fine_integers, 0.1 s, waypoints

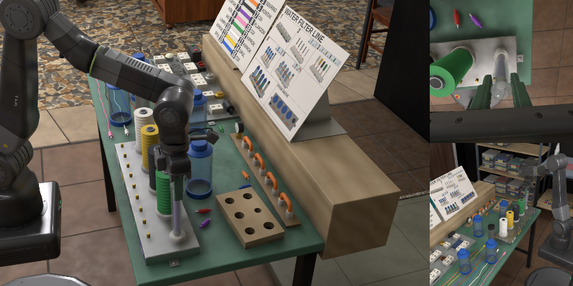R 476 -239 187, 1 0 -100, 7 -100 0, 27. Base. Camera 330 -1166 957, 21 80 -56, 97 -23 2
47583,-23863,18734,31366,1125,144,2668,0,0,0

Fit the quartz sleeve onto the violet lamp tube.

47539,-23886,18132,31454,1133,127,2423,49,40,1
